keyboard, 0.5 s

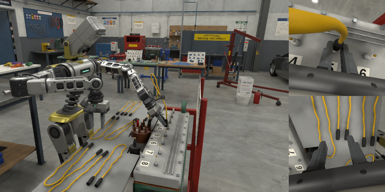R -215 414 891, 0 100 0, -99 0 17, 41. L 129 499 1123, 61 77 -16, -25 0 -97, 17. Base. Camera 610, 0 28 96, 100 -2 0

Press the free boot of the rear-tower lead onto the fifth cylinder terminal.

L> f19 w1 x16
